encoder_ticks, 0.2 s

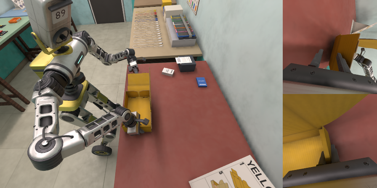R joints 99 66 -119 116 -113 54 58, 448 -278 27, 36 7 -93, 2 -100 -7, 9. L joints 12 27 -15 121 -114 74 46, 415 72 76, 32 -77 -55, 2 -58 82, 45. Torso joints 379. Base. Camera 504 -599 731, -8 64 -77, 100 4 -7
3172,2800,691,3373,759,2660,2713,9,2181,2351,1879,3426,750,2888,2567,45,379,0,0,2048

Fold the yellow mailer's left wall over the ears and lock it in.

3170,2779,688,3378,729,2686,2741,0,2215,2311,1831,3433,694,2896,2617,45,380,0,0,2048
